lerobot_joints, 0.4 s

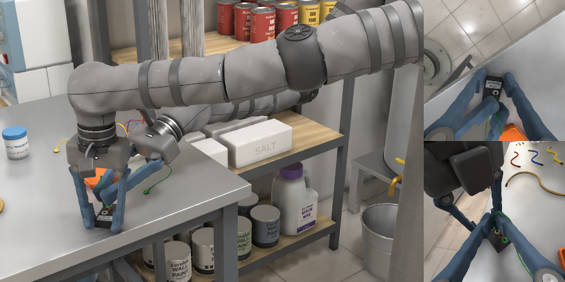R joints 32 2 -35 74 -157 38 -24, 717 87 54, 70 61 -37, 65 -76 0, 4. L joints 75 0 -75 22 -138 94 65, 721 118 18, 4 0 -100, 95 -31 4, 33. Camera 641 973 576, -13 -89 -43, -99 15 -2
{"right_j1.pos": 32.1, "right_j2.pos": 1.9, "right_j3.pos": -34.5, "right_j4.pos": 73.8, "right_j5.pos": -156.5, "right_j6.pos": 37.7, "right_j7.pos": -24.5, "right_grip.pos": 3, "left_j1.pos": 74.8, "left_j2.pos": -0.2, "left_j3.pos": -75.5, "left_j4.pos": 21.7, "left_j5.pos": -138.4, "left_j6.pos": 94.4, "left_j7.pos": 65.4, "left_grip.pos": 27}

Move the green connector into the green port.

{"right_j1.pos": 30.8, "right_j2.pos": 4.9, "right_j3.pos": -34.3, "right_j4.pos": 77.8, "right_j5.pos": -155.5, "right_j6.pos": 39.2, "right_j7.pos": -24.6, "right_grip.pos": 0, "left_j1.pos": 74.6, "left_j2.pos": -0.5, "left_j3.pos": -75.4, "left_j4.pos": 21.1, "left_j5.pos": -138.4, "left_j6.pos": 93.9, "left_j7.pos": 65.3, "left_grip.pos": 14}
